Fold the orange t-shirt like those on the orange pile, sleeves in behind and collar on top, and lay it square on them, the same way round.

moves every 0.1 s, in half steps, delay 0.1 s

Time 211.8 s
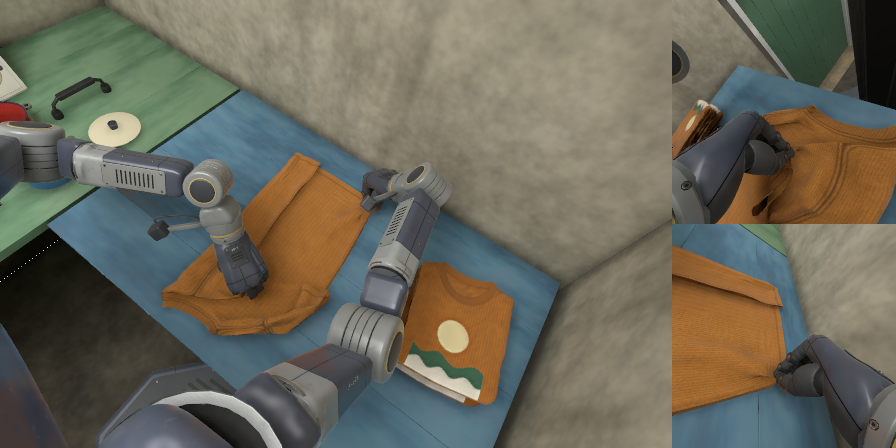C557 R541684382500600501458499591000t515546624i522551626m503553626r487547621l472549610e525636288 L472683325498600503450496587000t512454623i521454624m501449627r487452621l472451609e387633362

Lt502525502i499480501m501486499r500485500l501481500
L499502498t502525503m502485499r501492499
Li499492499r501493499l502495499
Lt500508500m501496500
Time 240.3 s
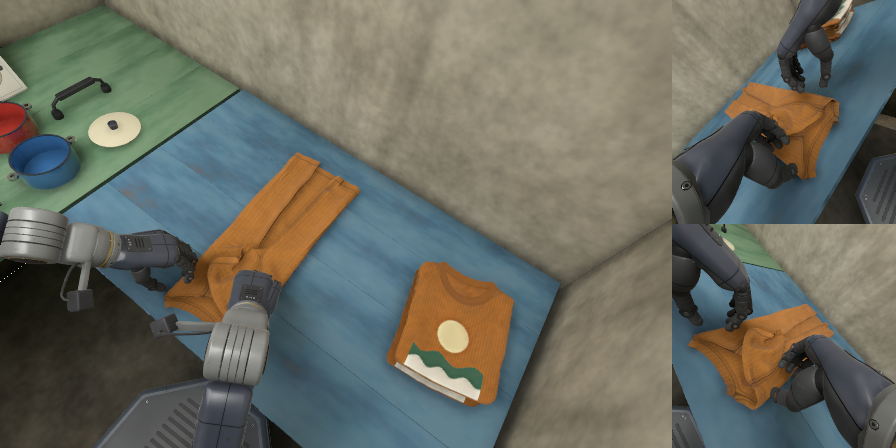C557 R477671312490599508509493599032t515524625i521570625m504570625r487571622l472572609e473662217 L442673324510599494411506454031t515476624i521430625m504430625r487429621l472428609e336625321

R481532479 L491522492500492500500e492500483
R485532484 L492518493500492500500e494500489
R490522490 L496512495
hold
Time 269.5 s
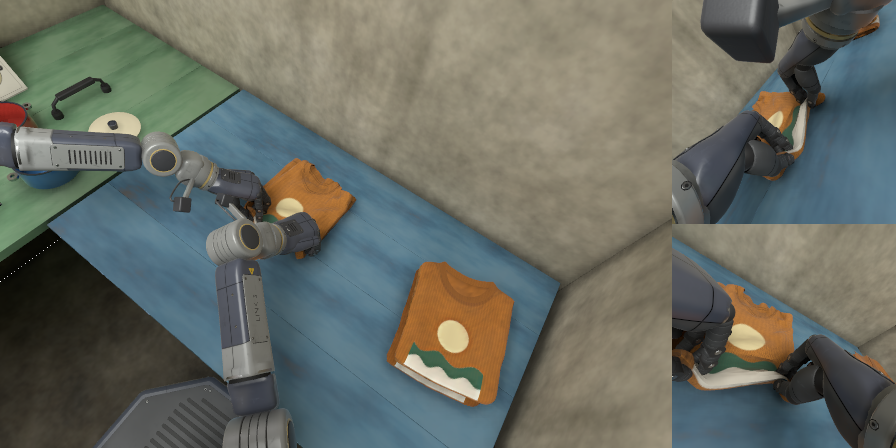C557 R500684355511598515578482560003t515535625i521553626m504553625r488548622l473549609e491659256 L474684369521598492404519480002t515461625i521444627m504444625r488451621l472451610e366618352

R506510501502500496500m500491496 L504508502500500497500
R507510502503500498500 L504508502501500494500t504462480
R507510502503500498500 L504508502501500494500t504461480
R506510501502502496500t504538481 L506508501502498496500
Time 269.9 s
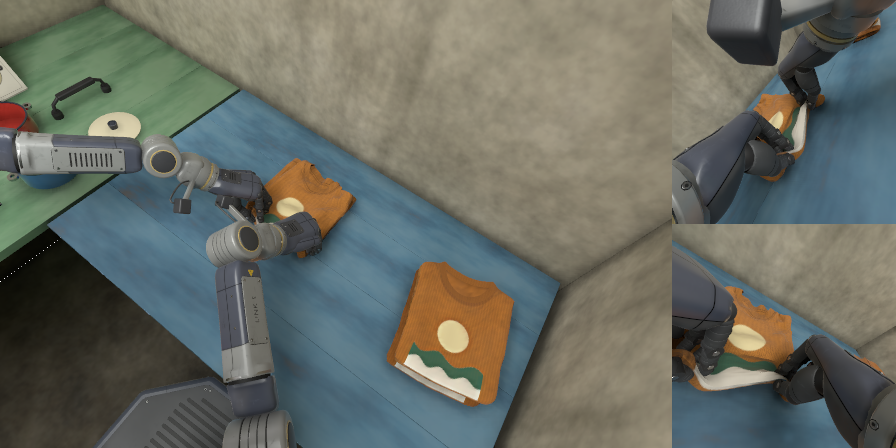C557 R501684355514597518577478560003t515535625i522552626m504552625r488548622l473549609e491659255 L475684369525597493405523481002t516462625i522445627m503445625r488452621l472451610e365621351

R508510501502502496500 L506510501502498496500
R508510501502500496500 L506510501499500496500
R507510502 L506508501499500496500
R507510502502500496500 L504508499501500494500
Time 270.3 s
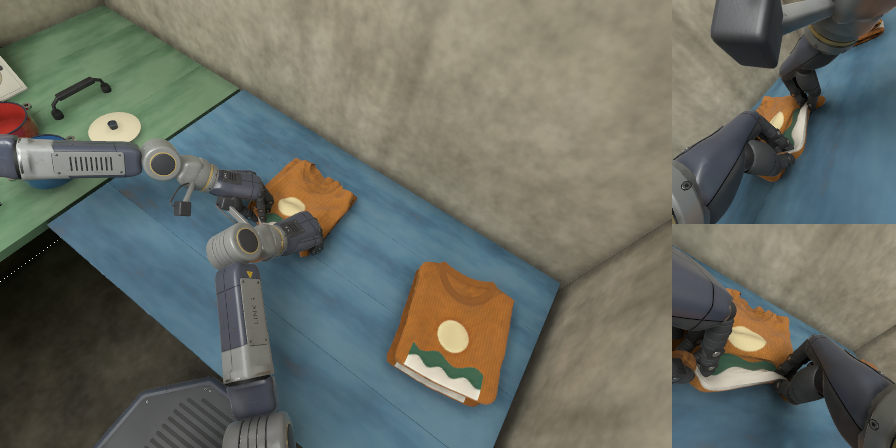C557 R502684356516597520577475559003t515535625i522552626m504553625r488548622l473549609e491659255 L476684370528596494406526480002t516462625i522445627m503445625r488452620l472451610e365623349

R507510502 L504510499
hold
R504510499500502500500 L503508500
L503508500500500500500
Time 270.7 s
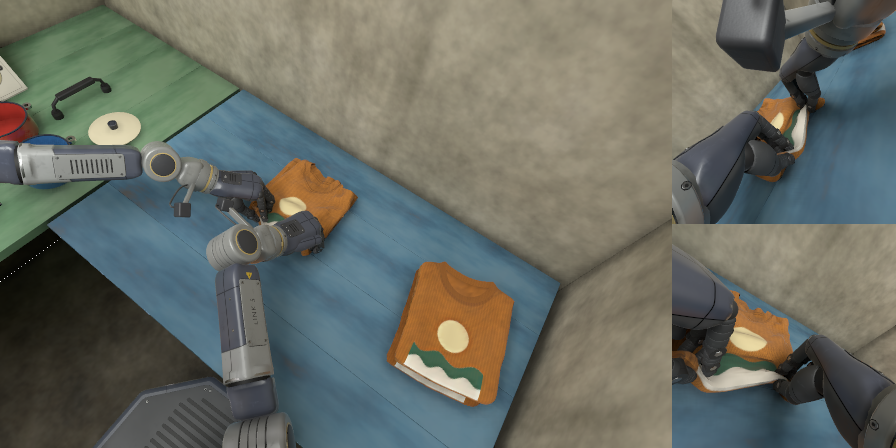C557 R503684357519596521576472559003t515535625i522552626m504553625r488548622l473549609e491659255 L477684370531595494406529480002t516461625i522445627m503444625r488452620l472451610e365625348

hold
hold
hold
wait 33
R504500499 L500498500
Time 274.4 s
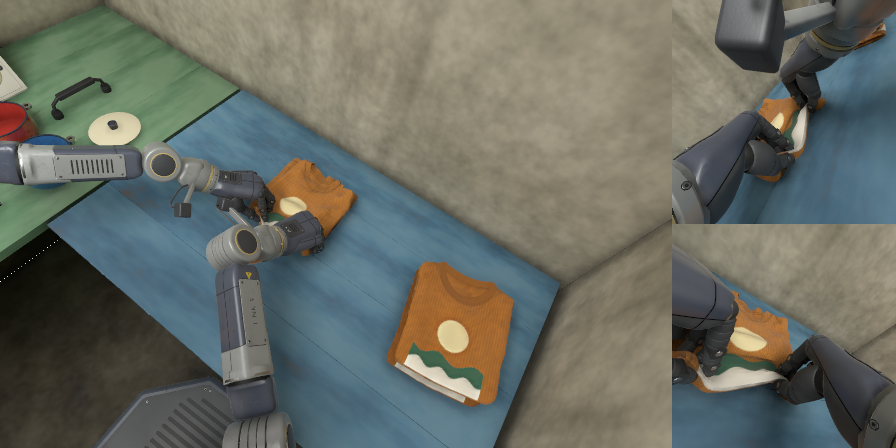C557 R503684357519596521576472558003t515535625i522552626m504553625r488548622l473549609e491659255 L477684370531595494407530481002t516461625i522445627m503444625r488452620l472451610e365626348

R506490501 L501488502
R505480504 L504480502e500484510
R505474504 L505474504e500478513
R504470505t504538481 L505472506e501480512
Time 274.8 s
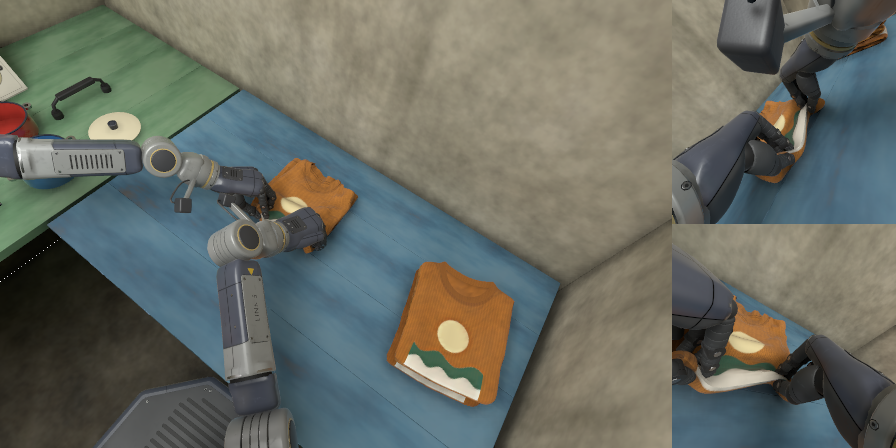C557 R504681357519596521576473558002t515535625i522552626m504553625r488548622l473549609e492659256 L478681370531595494406529481002t516461625i522445627m503444625r488452621l472451610e365624349

R506470508 L506470508e503482510
R509470511 L507468509e506482511
R510468513 L510468513e507480512
R512466516 L512468516e511482514
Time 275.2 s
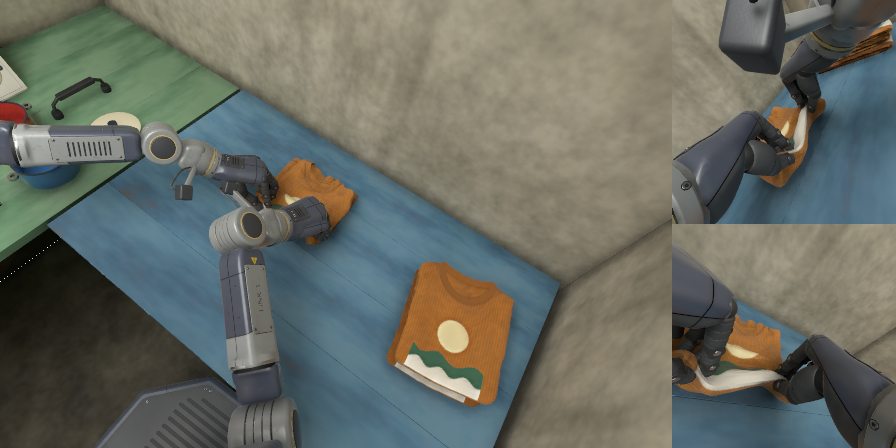C557 R505674360519596521576473559002t515535625i522552626m504553625r487548622l473549609e493658260 L479674373531595494406529480002t516461625i522445627m503444625r488452621l472451610e366619351

R513466520 L513466520e513482513
R514466522 L514464522e515482513
R516464521 L514464522e515482513
R515464519 L515464519e517484512
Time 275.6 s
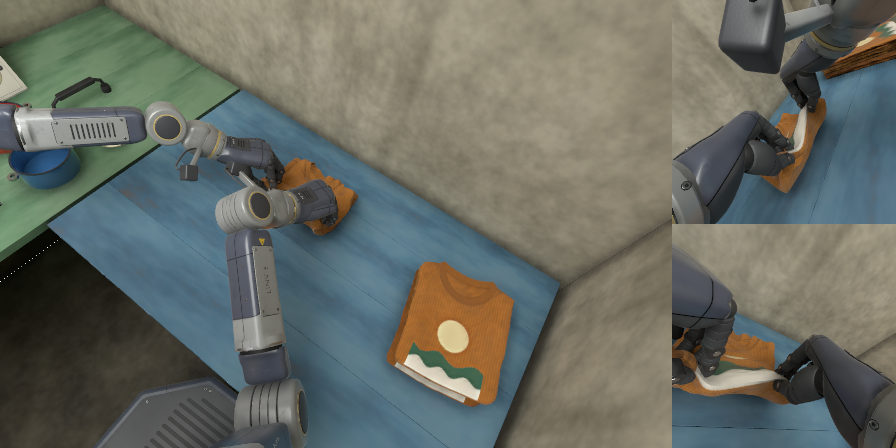C557 R508666364519596521576473558002t515535625i522552626m504553625r487548622l473549609e494655266 L483666378531595494406529480002t516461625i522445627m503444625r488452621l472451610e368615354

R514462522 L514464522e517482512
R514464522 L514464522e520482512
R516464523 L516464523e520482512
R517464522 L517464522e521482511
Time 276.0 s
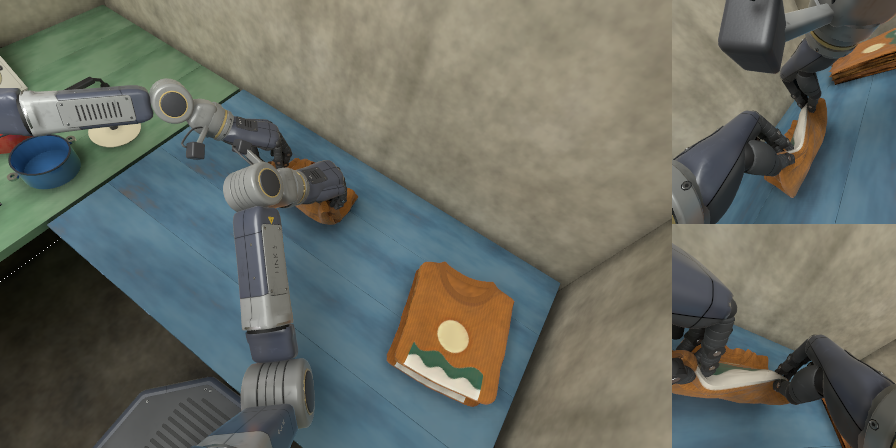C557 R512658369519596521576473558002t515535625i522552626m504553625r487548622l473549609e496650272 L486657383531595494406529480002t516461625i522445627m503444625r488452621l472451610e372611357

R516464523 L517462525e521482511
R516462523 L514464522e520482510
R514462522 L514464522e520480510
R515462519 L515464519
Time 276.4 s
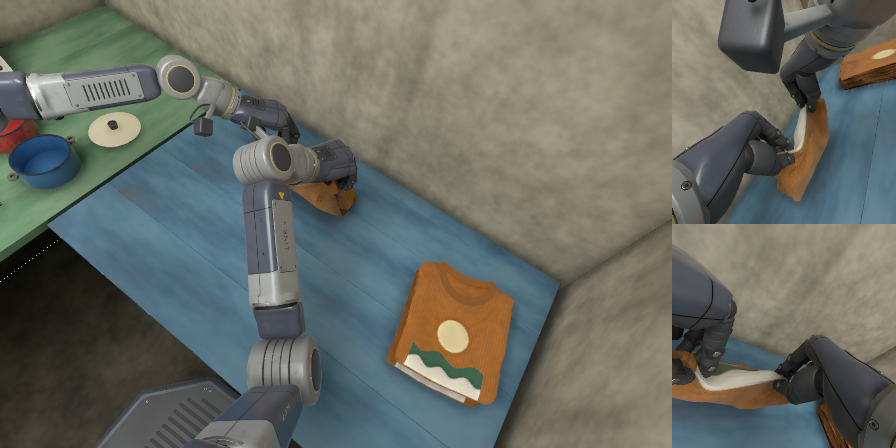C557 R515649375519596521576473558002t515535625i522552626m504553625r487548622l473549609e498645279 L489649388531595494406529480002t516461625i522445627m503444625r488452621l472451610e376607360

R514464517 L512464519
R511464517 L512464516
R509464515502500499500 L511464517502500499500
R510464513 L511464514
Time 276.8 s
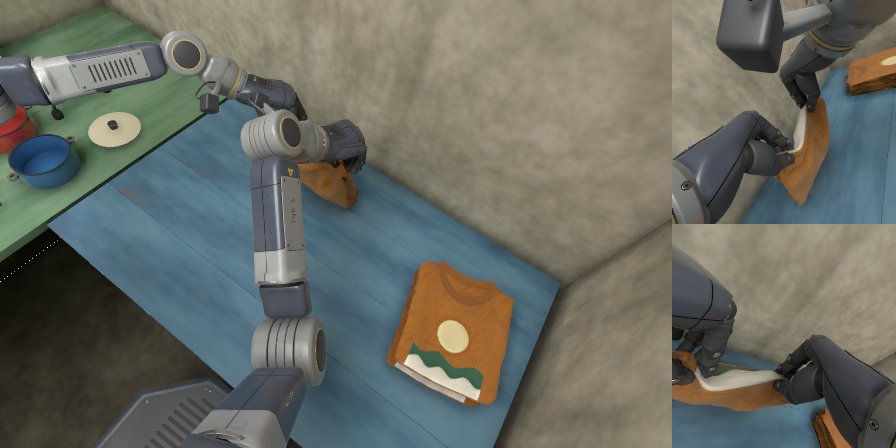C557 R518641379519596521576473558002t515535625i522552626m504553625r487548622l473549609e499639285 L492641393531595494406529481002t516461625i522445627m503444625r488452621l472451610e381603361

R510466513 L509466511
R509468511503500500500 L509468511502500499500e511478504
R507470509 L507470509
R506472508 L506470508
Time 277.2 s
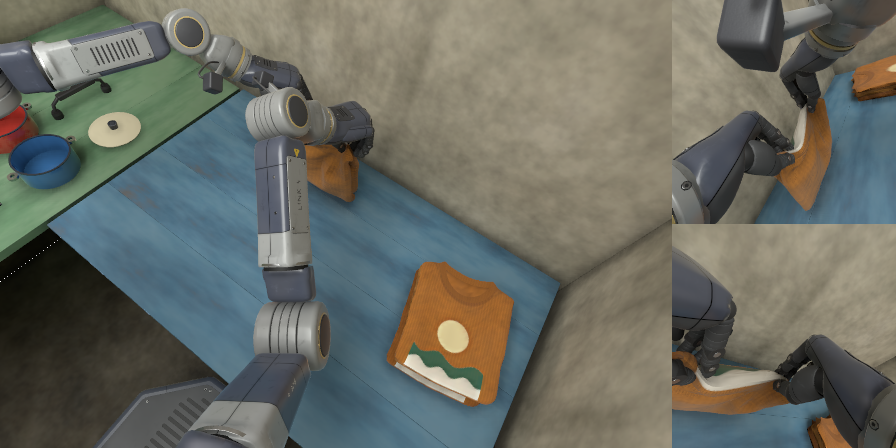C557 R520634383519596522576472558002t515535625i522552626m504553625r487548622l473549609e500634289 L495634396532595495407530481002t516461625i522445627m503444625r488452621l472451610e384599362

R505472506502500499500 L505474506m502510495
R505476506 L505476506
R505480504 L504480505502500499500
R503488500 L501488502
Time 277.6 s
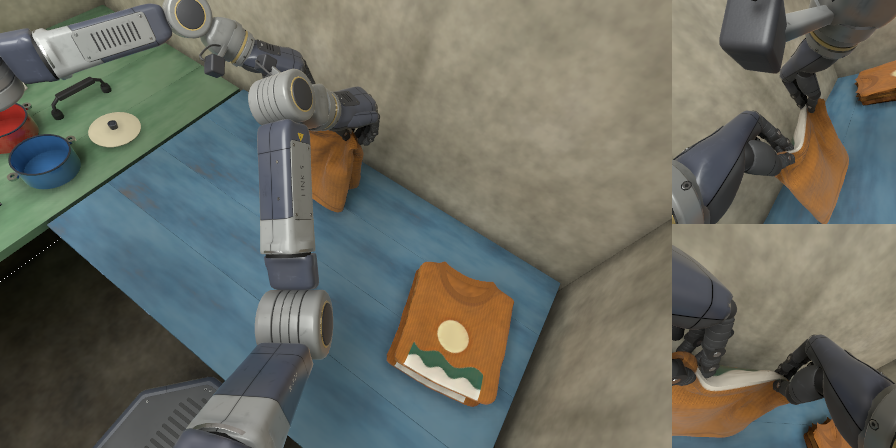C557 R522628385519596522576471558002t515535625i522552626m504553625r487548622l473549609e501630292 L496628398532595495407530481002t517461625i522445627m505444625r488452620l472451610e386596363

hold
hold
hold
hold
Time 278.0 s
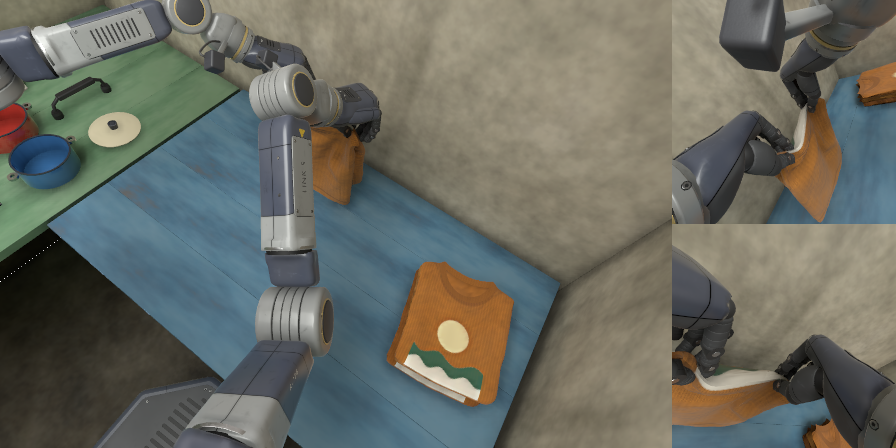C557 R522627385519596522576471558002t515535625i522552626m504553625r487548622l473549609e501629293 L496627398532595495407531481002t517461625i522445627m505444625r488452620l472451610e386595363

hold
hold
hold
hold
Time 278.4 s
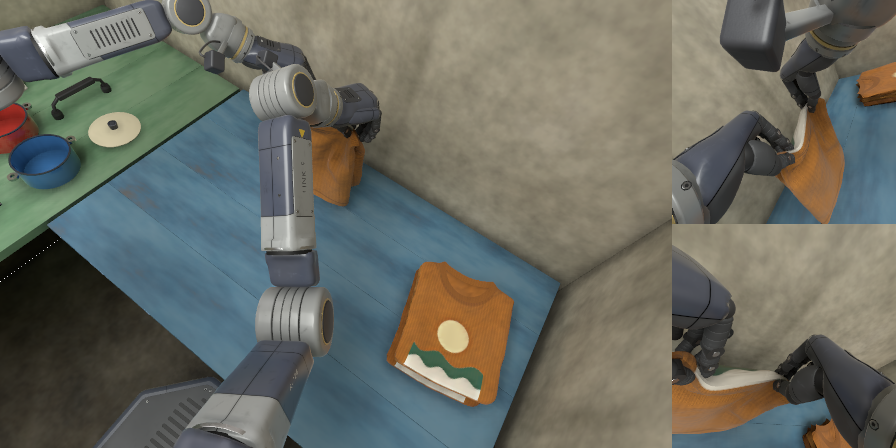C557 R522627385519596522576471558002t515535625i522552626m504553625r487548622l473549609e501629293 L496627398532595495407531481002t517461625i522445627m505444625r488452620l472451610e386595363

hold
hold
hold
hold
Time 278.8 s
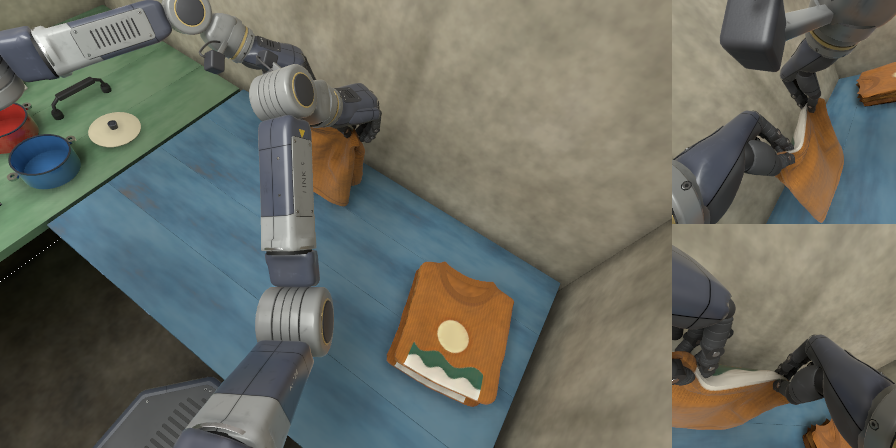C557 R522627385519596522576471558002t515535625i522552626m504553625r487548622l473549609e501629292 L496627398532595495407531481002t517461625i522445627m505444625r488452620l472451610e386595363

hold
hold
hold
hold
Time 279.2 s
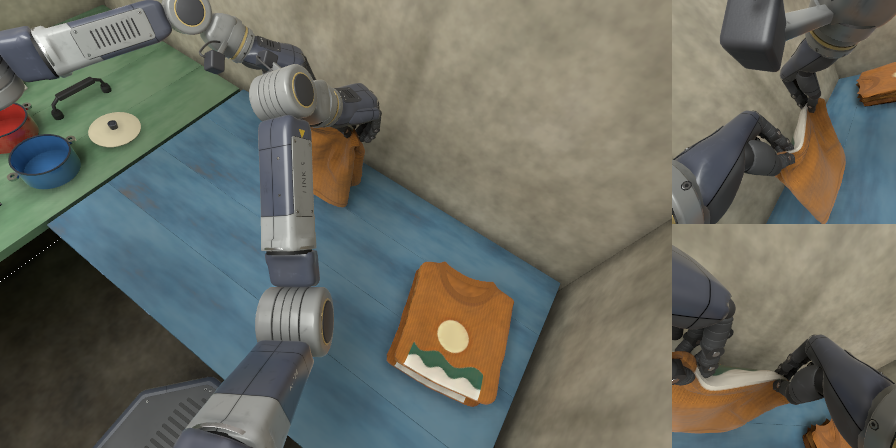C557 R522627385519596522576471558002t515535625i522552626m504553625r487548622l473549609e501629292 L496627398532595495407531481002t517461625i522445627m505444625r488452620l472451610e386595363

hold
hold
hold
hold
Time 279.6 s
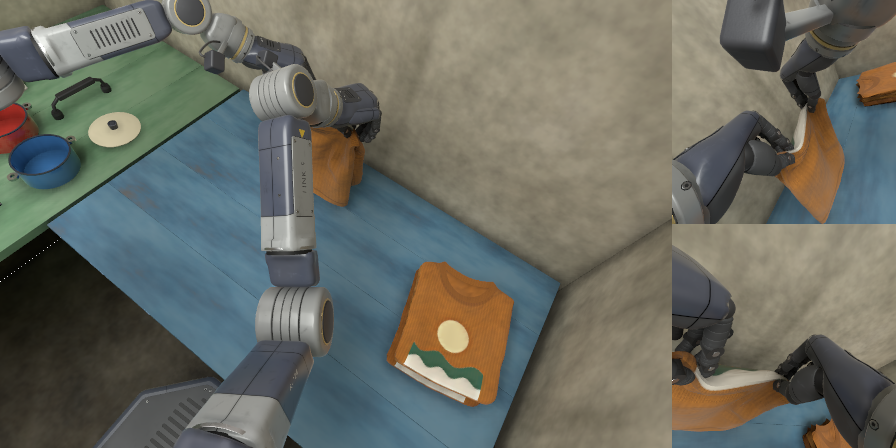C557 R522627385519596522576471558002t515535625i522552626m504553625r487548622l473549609e501629293 L496627398532595495407531481002t517461625i522445627m505444625r488452620l472451610e386595363

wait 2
R499492498502498499500 L499492498
R498484501502496499500 L497484500502498499500
R498478501502496499500 L496478498502496499500
R498476501502496499500 L495476496502494499500
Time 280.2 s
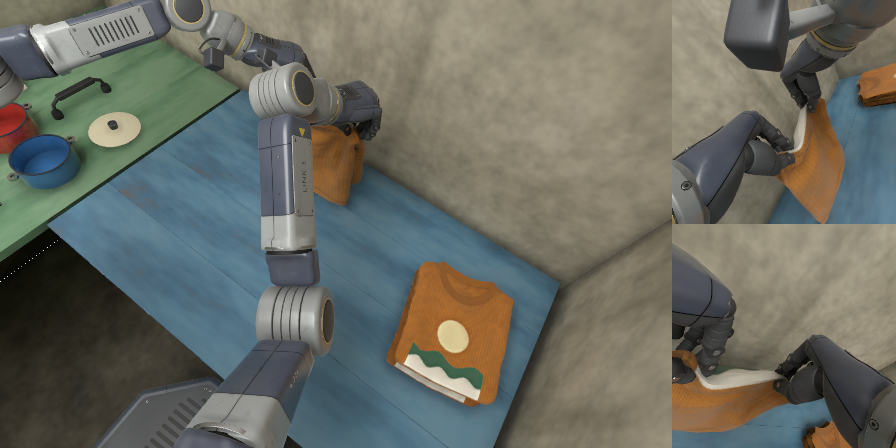C557 R522625385520595523575470559002t515535625i522552626m504553625r487548622l473549609e501629293 L496625398532594496407531481002t517461625i522445627m505444625r488452620l472451610e386595363

R497474502502494499500 L495476496503494500500
R497474502503494500500 L495476496503494500500e490474500
R498476501503494500500e511488504 L494474495502494499500e487474500
R497476500503492498500 L494476492502494499500
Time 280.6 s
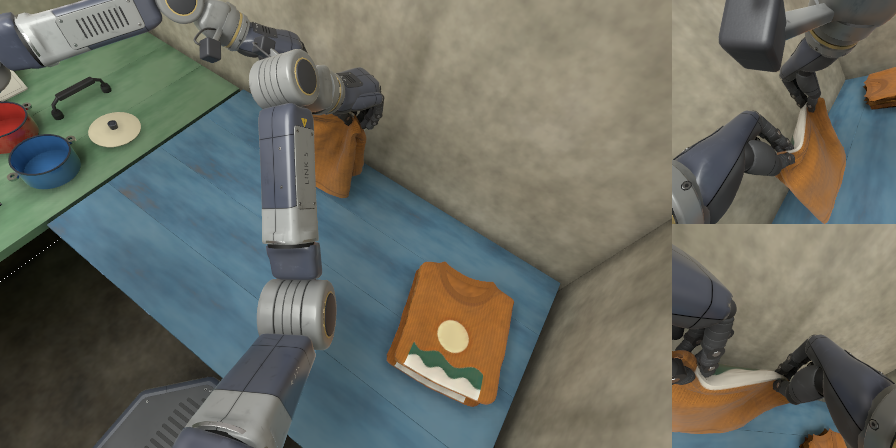C557 R521620386520595525573469561002t515535625i522552626m504553625r487548622l473549609e501626294 L495620398533594498408532478002t517461625i522445627m505444625r488452620l472451610e384590363

R497474500503492498500 L497476492503492498500
R498480497502492499500 L495480491503490498500
R499482498503490500500 L493480491502490499500
R499484498504490499500 L494484489503490500500
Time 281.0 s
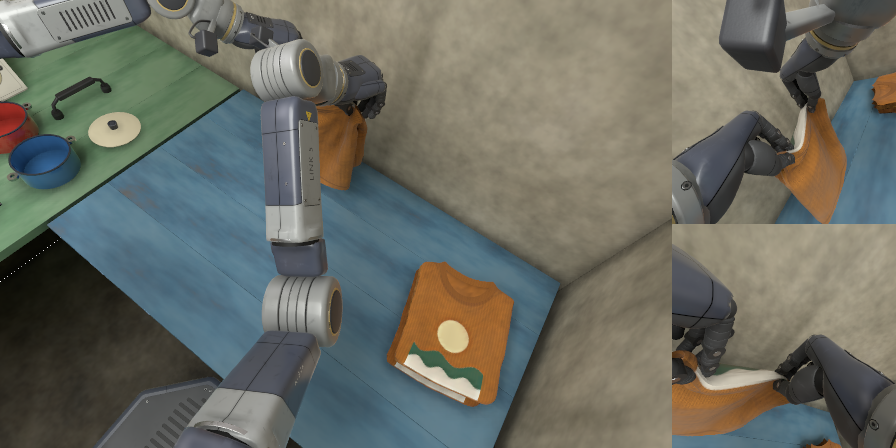C557 R521614387519594528569467565002t516535625i522552626m504553625r487548622l473549609e503624295 L494614397534594502410533472002t516461625i522445627m505444625r488452620l472451610e381585363

R498486497503490498500 L496486488504492499500
R498490497502492499500 L493488488503492498500
R496492498503492500500 L493492488502492499500
R496492498 L495494491502494499500e491476495
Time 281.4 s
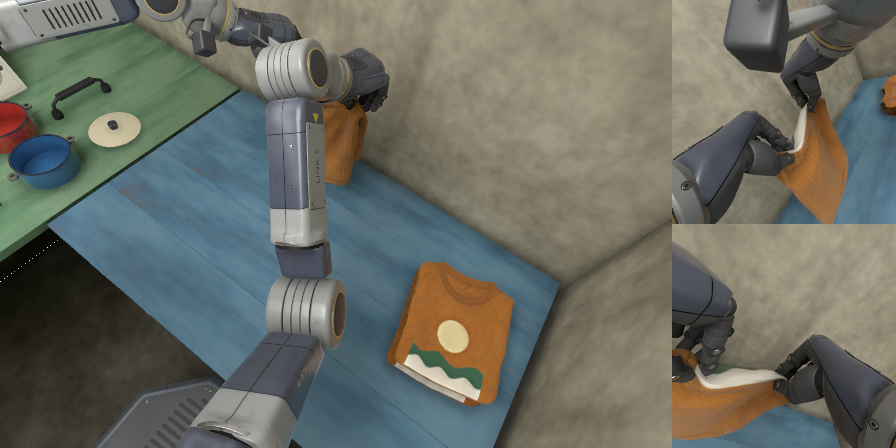C557 R520611387518594531564465569002t516535625i522552626m504553625r487548622l473549609e504625294 L492611395535594507412535467002t516461625i522445627m505444625r488452620l472451610e377580362

R499496496502498499500 L498496494
hold
hold
hold
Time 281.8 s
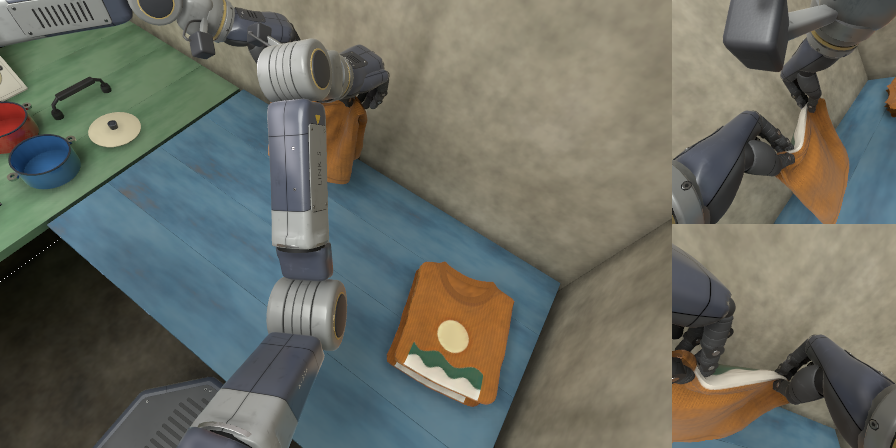C557 R520610387517593532562464570002t516535625i522552626m504553625r487548622l473549609e505625294 L492610395535593508414535464002t516461625i522445627m505444625r488452620l472451610e376577361

B500499498
B502492488
B506479471
B509467454
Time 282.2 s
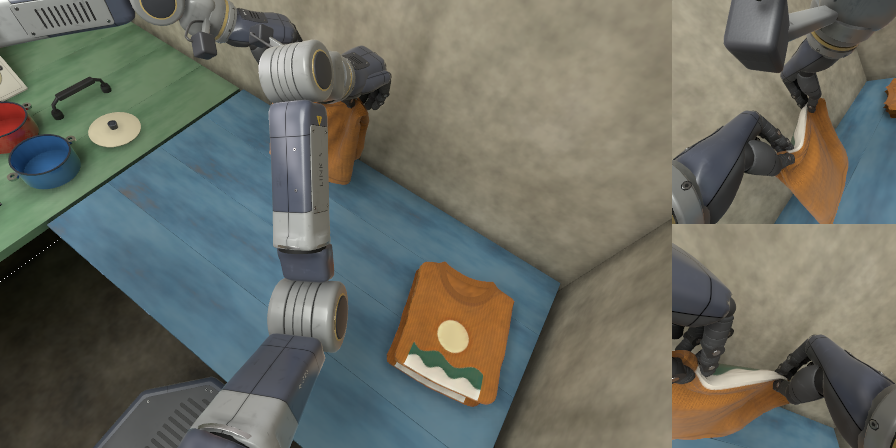C557 R522610385518593532562464569002t516535625i522552626m504553625r487548622l473549609e506625293 L494610394535593507413536466002t516461625i522445627m505444625r488452620l472451610e379577361

B510461445
B509461445
R493498498500498500500 B508467453
L487498500 B506478468
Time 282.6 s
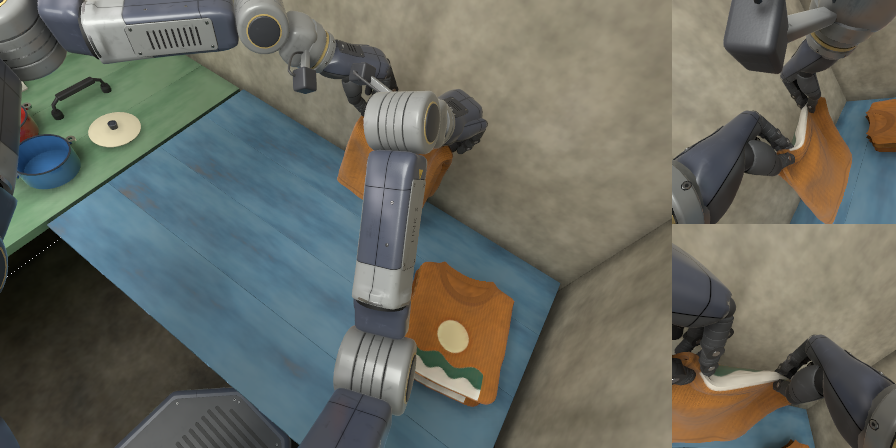C557 R556611366522593529572465560002t516535625i522552626m504553625r487548622l473549609e529625274 L529610378535593503409535478002t517461625i522445627m505444625r488452620l472451610e413577362

B502491486
hold
hold
hold
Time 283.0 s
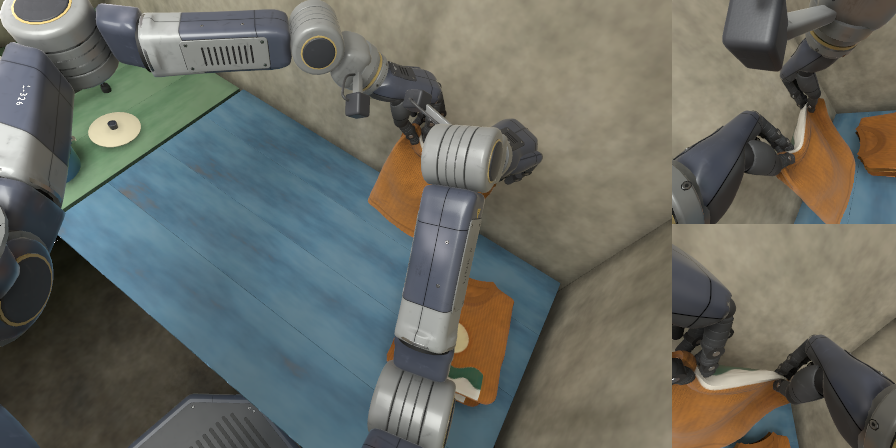C557 R572610353523593528576465555002t515535625i522552626m504553625r487548622l473549609e536625266 L546610367535593500408535485002t517461625i522445627m505444625r488452620l472451610e426577360

hold
hold
hold
hold
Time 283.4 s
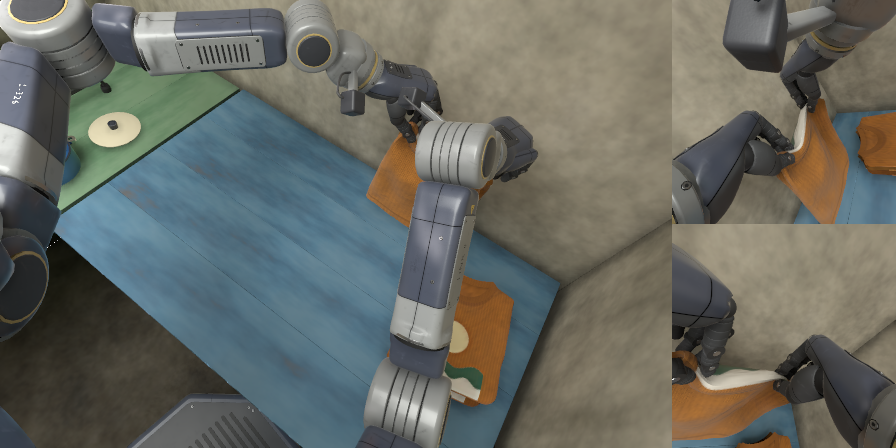C557 R572610353524593527576465555002t515535625i522552626m504553625r487548622l473549609e536625266 L546610367536593500408535485002t517461625i522445627m505444625r488452620l472451610e425577360

hold
hold
hold
hold
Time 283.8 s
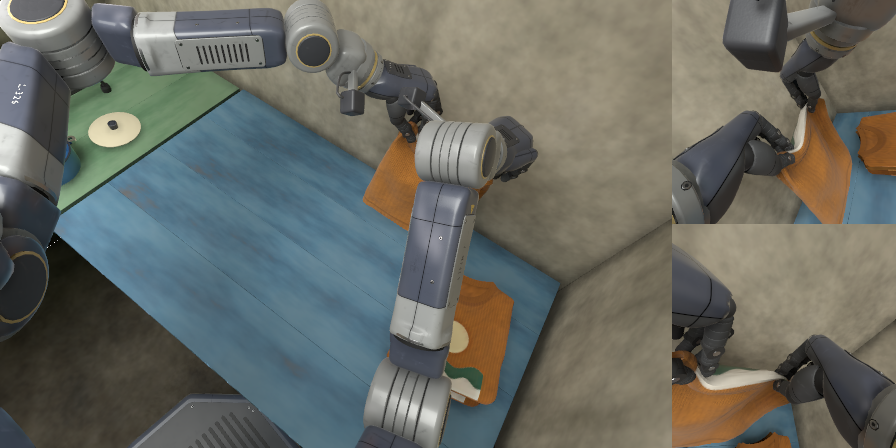C557 R571610353524593527575464555002t515535625i522552626m504553625r487548622l473549609e536625266 L546610367536593500408535485002t517461625i522445627m505444625r488452620l472451610e425577360

hold
hold
hold
hold
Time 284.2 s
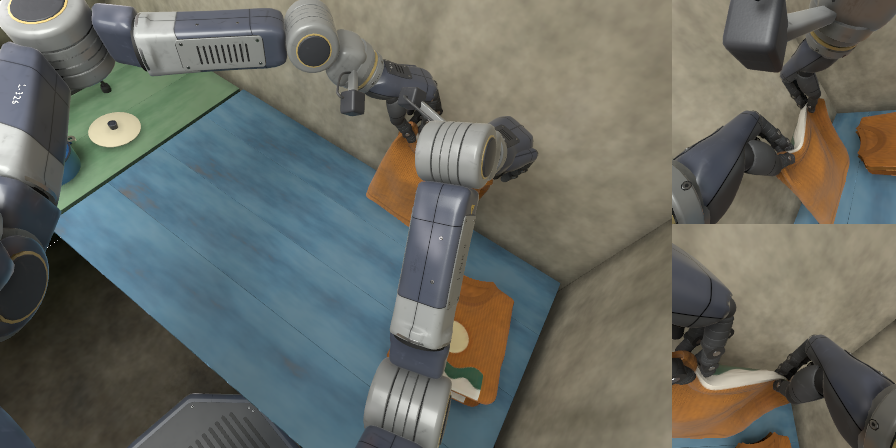C557 R571610353524593527575465555002t515535625i522552626m504553625r487548622l473549609e536625266 L546610367536593500408535485002t517461625i522445627m505444625r488452620l472451610e425577360

hold
hold
hold
hold
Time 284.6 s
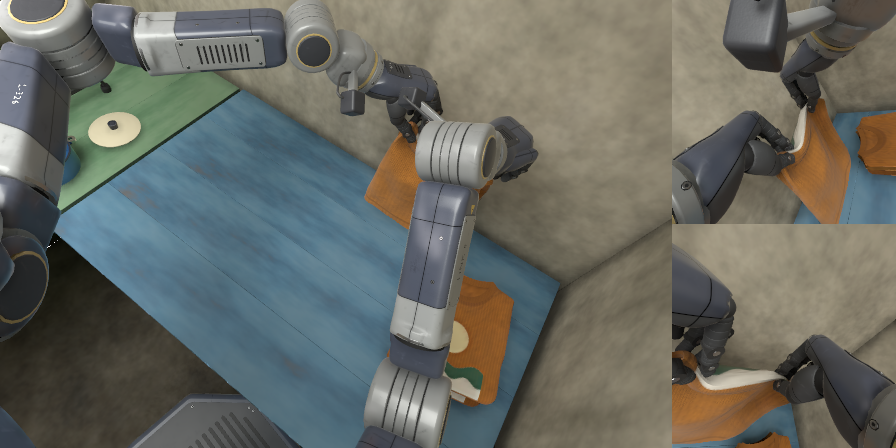C557 R571610353524593527575465555002t515535625i522552626m504553625r487548622l473549609e536625266 L546610367536593500408535485002t517461625i522445627m505444625r488452620l472451610e425577360

hold
hold
hold
hold
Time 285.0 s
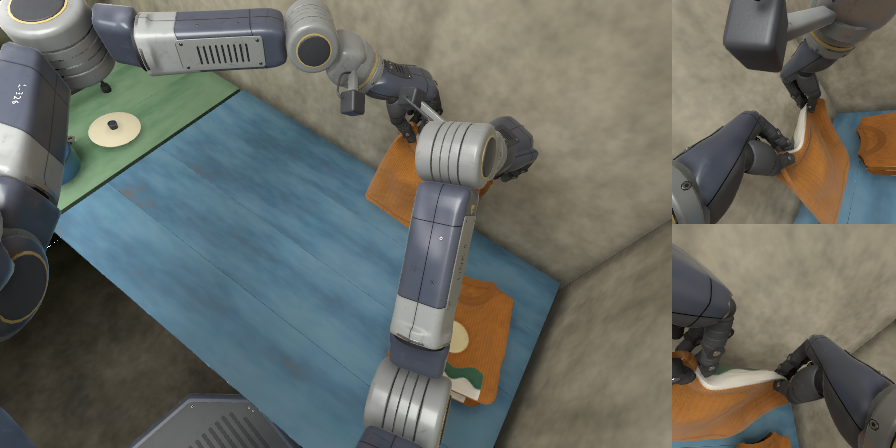C557 R571610353524593527575465555002t515535625i522552626m504553625r487548622l473549609e536625266 L546610367536593500408535485002t517461625i522445627m505444625r488452620l472451610e425577360

hold
hold
R505500494 L507500492
R514500489500498500500 L513500487500498500500
R520500487 L516500485
